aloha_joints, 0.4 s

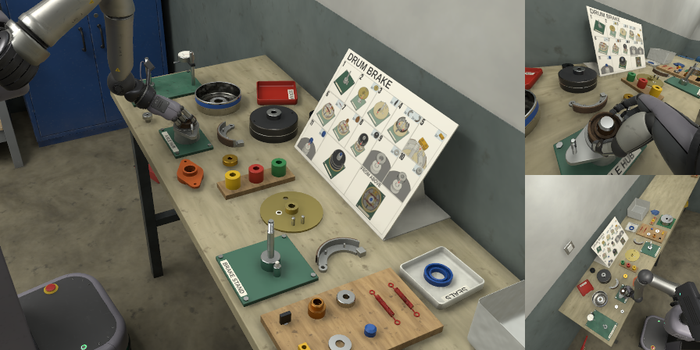R joints 124 -1 13 126 46 59 44, 478 -151 71, 58 19 -79, 31 -95 0, 34, tips 11 8 105, 14 71 106, 5 38 53, -8 35 47. Torso joints 834. Base. Camera -157 -1414 898, 47 66 -59, 82 -58 0
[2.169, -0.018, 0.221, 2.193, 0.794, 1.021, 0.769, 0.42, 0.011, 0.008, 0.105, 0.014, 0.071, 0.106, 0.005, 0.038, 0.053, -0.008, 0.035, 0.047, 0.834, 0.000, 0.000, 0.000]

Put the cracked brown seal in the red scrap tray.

[2.322, 0.000, 0.239, 2.270, 0.854, 0.975, 0.702, 0.23, 0.017, 0.040, 0.098, 0.016, 0.039, 0.098, 0.005, 0.038, 0.053, -0.009, 0.036, 0.046, 0.834, 0.000, 0.000, 0.000]
